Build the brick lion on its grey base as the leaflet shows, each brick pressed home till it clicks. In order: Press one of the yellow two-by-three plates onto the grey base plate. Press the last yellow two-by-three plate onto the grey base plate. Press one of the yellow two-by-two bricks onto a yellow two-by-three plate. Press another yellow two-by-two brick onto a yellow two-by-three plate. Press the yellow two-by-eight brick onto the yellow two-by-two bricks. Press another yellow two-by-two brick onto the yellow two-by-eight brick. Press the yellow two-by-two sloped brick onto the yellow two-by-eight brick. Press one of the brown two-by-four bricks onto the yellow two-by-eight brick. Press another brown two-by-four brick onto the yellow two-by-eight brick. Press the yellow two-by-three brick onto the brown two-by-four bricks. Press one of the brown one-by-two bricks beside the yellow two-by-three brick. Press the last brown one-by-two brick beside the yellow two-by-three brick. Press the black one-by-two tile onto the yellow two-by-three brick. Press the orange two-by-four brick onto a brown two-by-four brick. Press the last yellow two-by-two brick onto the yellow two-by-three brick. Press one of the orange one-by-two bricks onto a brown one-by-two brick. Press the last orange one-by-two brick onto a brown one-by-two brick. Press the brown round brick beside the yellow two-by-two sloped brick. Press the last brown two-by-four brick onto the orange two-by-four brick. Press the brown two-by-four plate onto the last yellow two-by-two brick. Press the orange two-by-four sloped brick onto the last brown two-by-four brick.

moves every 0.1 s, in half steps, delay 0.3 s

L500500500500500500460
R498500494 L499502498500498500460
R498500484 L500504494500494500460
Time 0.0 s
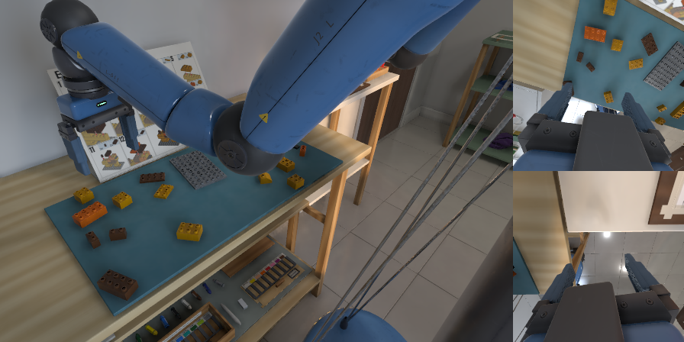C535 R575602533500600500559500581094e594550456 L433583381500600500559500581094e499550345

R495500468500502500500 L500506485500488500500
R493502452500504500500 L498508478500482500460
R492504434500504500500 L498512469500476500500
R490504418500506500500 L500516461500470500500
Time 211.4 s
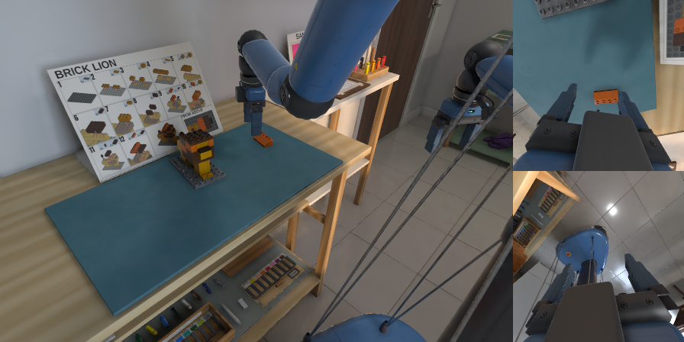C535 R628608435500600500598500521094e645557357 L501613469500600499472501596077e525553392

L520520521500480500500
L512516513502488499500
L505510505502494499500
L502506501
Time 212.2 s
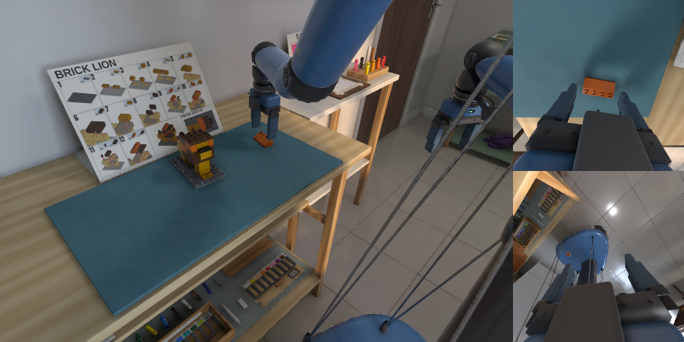C535 R628608435500600500598500521094e645557357 L509621477500600500447500585077e527549400

L498506501
L498514501
L500522500
L500526500500500500472
L501520502
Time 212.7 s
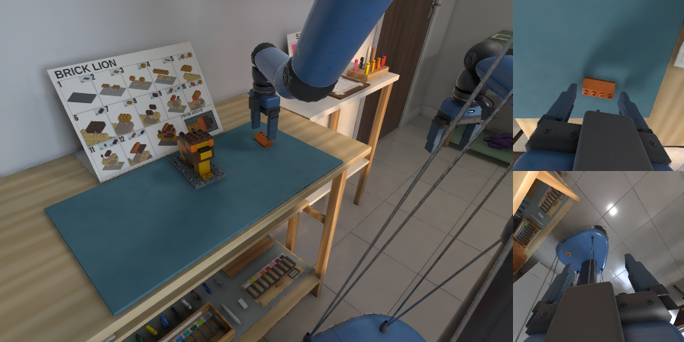C535 R628608435500600500598500521094e645557357 L508622477500600500447500585077e527548400

L501510502
L500504500
hold
hold
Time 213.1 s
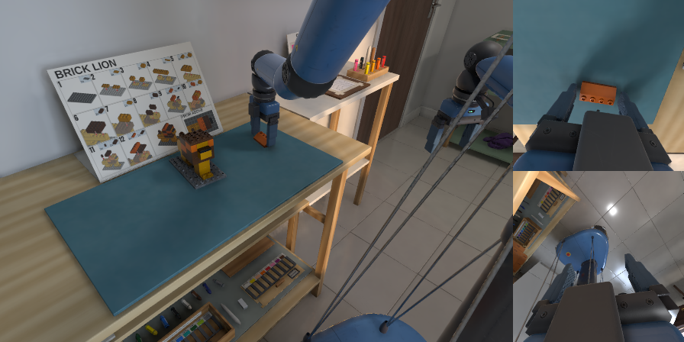C535 R628608435500600500598500521094e645557357 L508627477500600500447500585077e526547402

L500500500500500500490
L500500500500500500490
L500498500500500500490
L498492499500502500500
L495482495500504500500
L486474487500512500500
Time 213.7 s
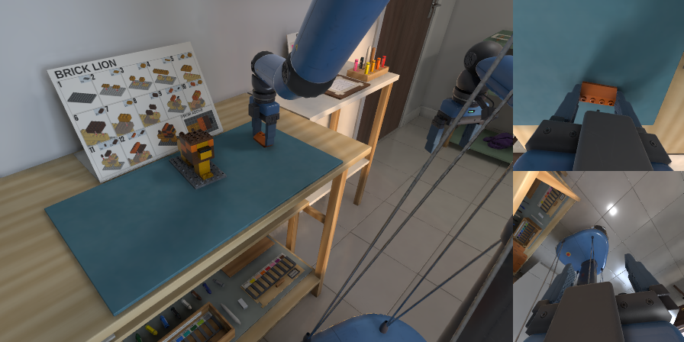C535 R628608435500600500598500521094e645557357 L508627477500600500447500585062e526547402

L478470481500522500500
L470468473500528500500
L462464469500534500500
L460462468498536501500
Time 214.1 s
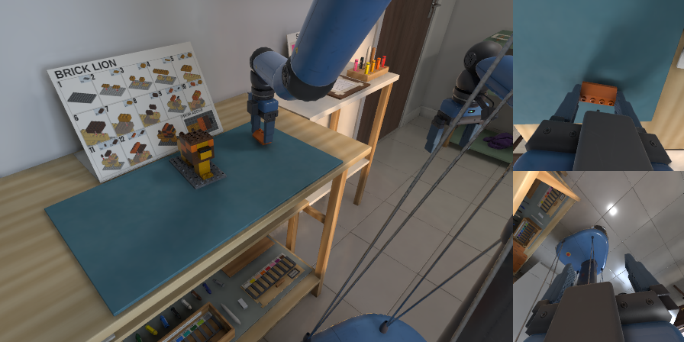C535 R628608435500600500598500521094e645557357 L507624476500600500451500587062e526549400

L458460468498536501500
L460460468500536500500
L462460469500538500500
L460460468498538501500
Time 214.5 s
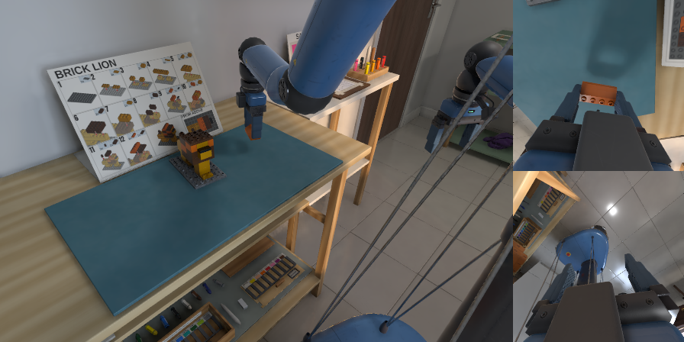C535 R628608435500600500598500521094e645557357 L499616470500600500474500597062e524552394

L458458468498536501500
L460462468500536500500
L460464468500536500500
L460468468500536500500
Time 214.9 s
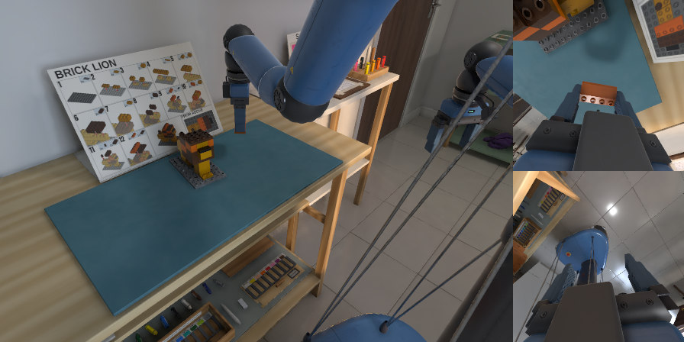C535 R628608435500600500598500521094e645557357 L490607462500600500503500600062e522554389

L460470469498538501500
L460476469498538501500
L460480469500536500500
L460488468500536500500
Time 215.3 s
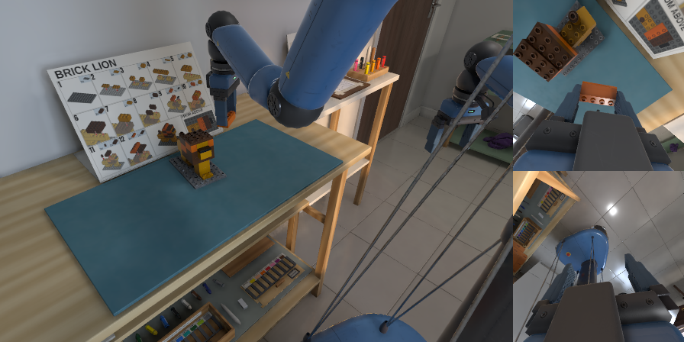C535 R628608435500600500598500521094e645557357 L481598455500600501530499595062e519555386

L460494468500536500500
L462500469500536500500
L462504469501536502500
L466506474501530502500
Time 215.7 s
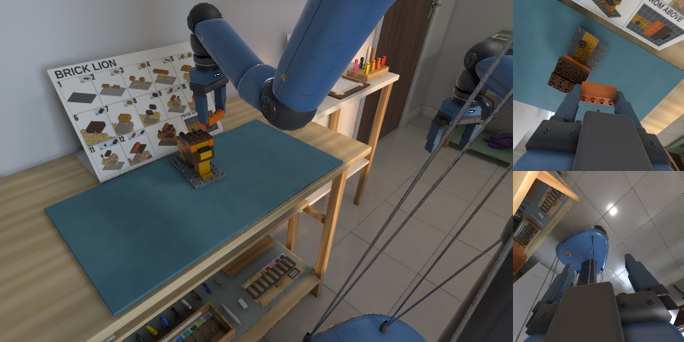C535 R628608435500600500598500521094e645557357 L472594448500600500556500583062e516555384

L474508480500524500500
L484510486498516501500
L492510492498508501500
L497508497
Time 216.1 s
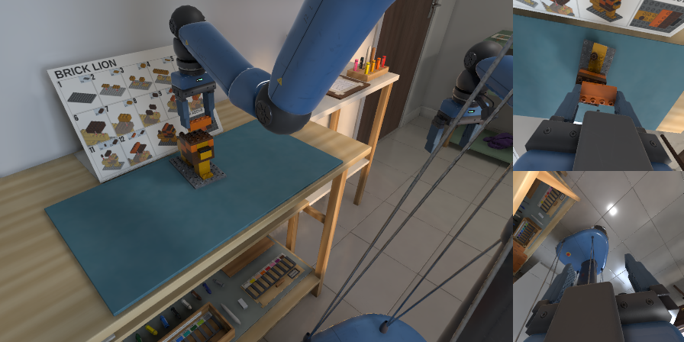C535 R628608435500600500598500521094e645557357 L464595441500600501576500565062e513555381

L500504500
hold
hold
hold
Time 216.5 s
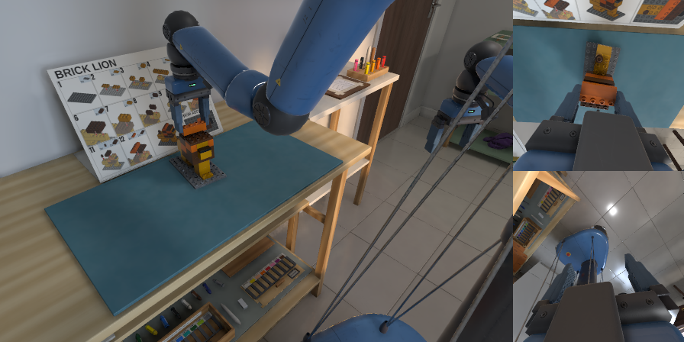C535 R628608435500600500598500521094e645557357 L461597439500600500581500559062e512555380

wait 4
L499502498
L499504498
L501506498
L501506498
L501506498
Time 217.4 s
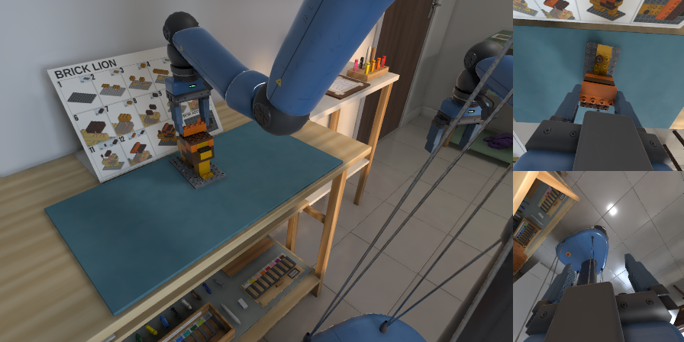C535 R628608435500600500598500521094e645557357 L461598439500600500581500559062e512555380

L499508498
L500510500
L501516498
L501522498
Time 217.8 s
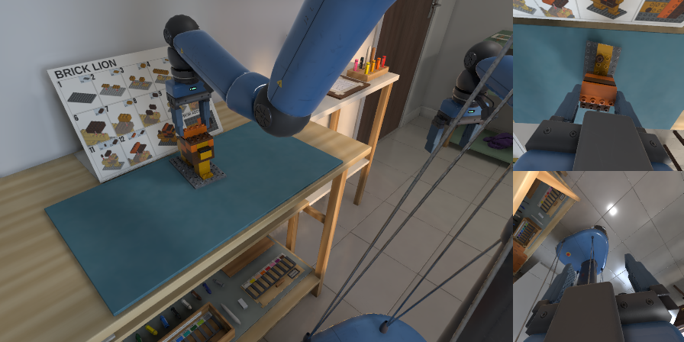C535 R628608435500600500598500521094e645557357 L462599439500600500581500559062e513556380

L501530498497500497500
L501538496
L502538493
L502540493
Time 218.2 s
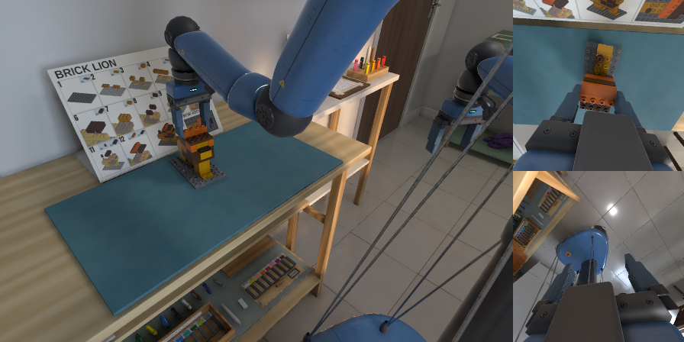C535 R629608435500600500598500521094e645556357 L462600439499600500581500559062e513556380

hold
hold
L501520498499500498500
L500504500500500500510
L500500500
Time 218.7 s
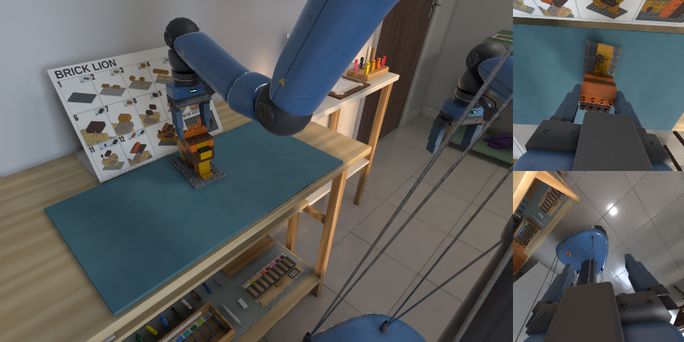C535 R629609435500600500598500521094e645556357 L462600439500600500581500559062e512555380

hold
hold
L502496499
L500484500
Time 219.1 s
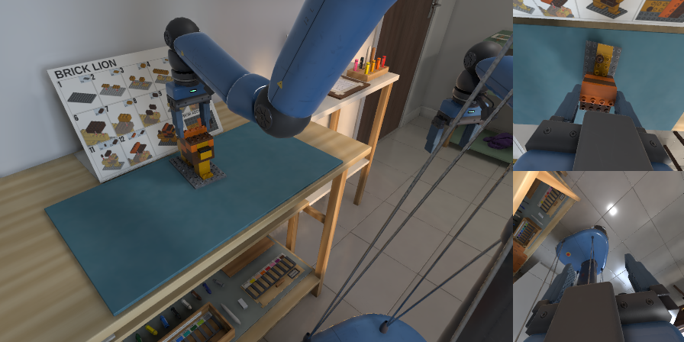C535 R628608436501600500598499521094e645557357 L462600439500600500581500559062e513556379

L500474500
L501470498
L508472490
L520482476
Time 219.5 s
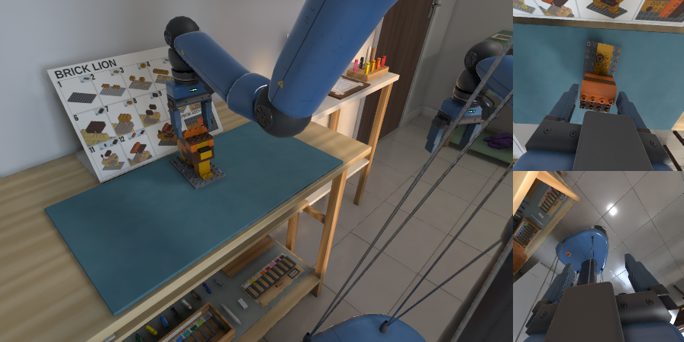C535 R628608435500600500598500521094e645557357 L462599439500600500581500559072e513556380

L535494461500500500522
L548506447
L555514437
L557520435
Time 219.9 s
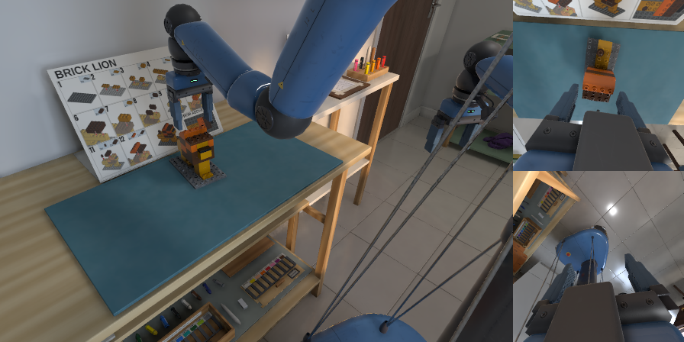C535 R628608436500600500598500521094e645557358 L463593437500600500581500559072e514557378

L551522438
L542520451
L532516464
L519510478
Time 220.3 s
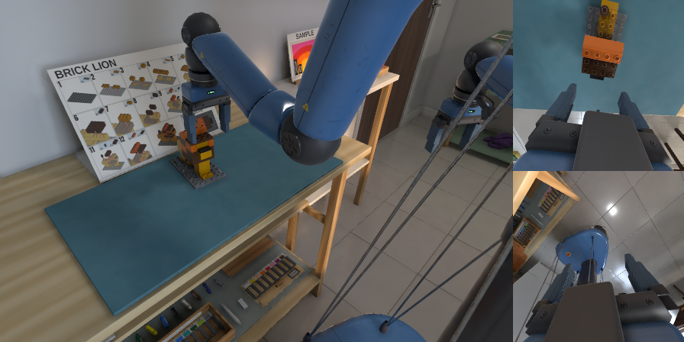C535 R628608435500600500598500521094e645557357 L475596423500600500581500559086e525562366

L508506490
L503502497
hold
hold
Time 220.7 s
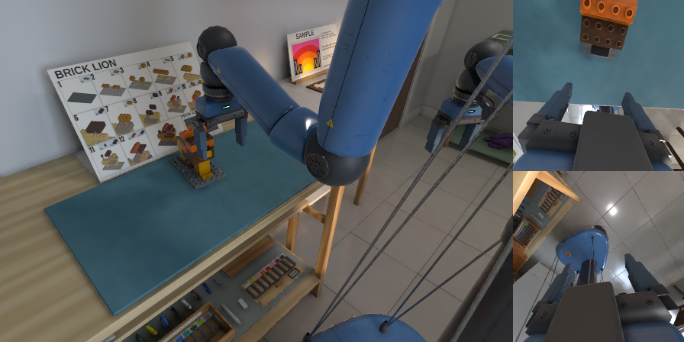C535 R628608435500600500598500521094e645557357 L483599415500600500581500559094e533564357

hold
hold
hold
hold
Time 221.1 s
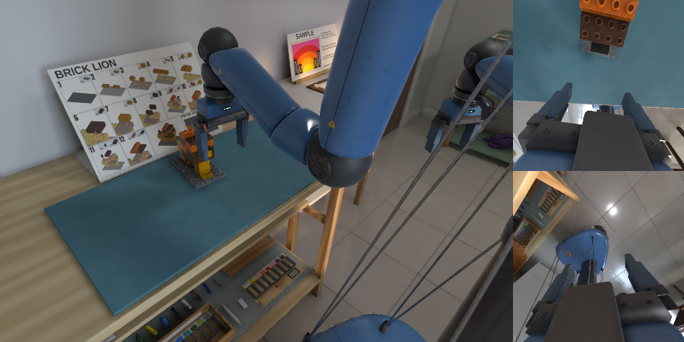C535 R628608435500600500598500521094e645557357 L483599414500600500581500559094e533564356

hold
hold
hold
hold
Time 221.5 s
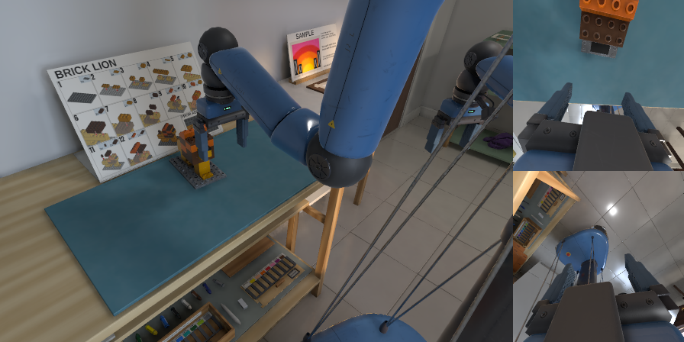C535 R628608435500600500598500521094e645557357 L483599414500600500581500559094e533564356

done
